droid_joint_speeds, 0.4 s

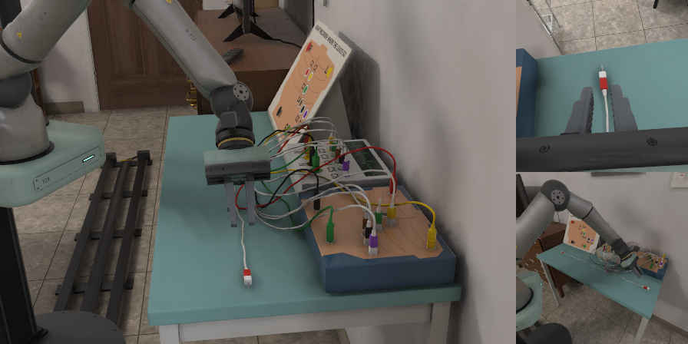R joints -4 43 -2 96 -70 39 -60, 678 -110 87, 39 -60 -70, -86 -51 -4, 19. Torso joints 444. Base. Camera 1130 -918 567, -42 82 -39, 89 45 -3

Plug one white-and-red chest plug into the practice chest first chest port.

[-0.08, 0.18, -0.11, 0.01, -0.25, -0.08, 0.21, 0.83, 0.000, 0.000, 0.000, 0.000]
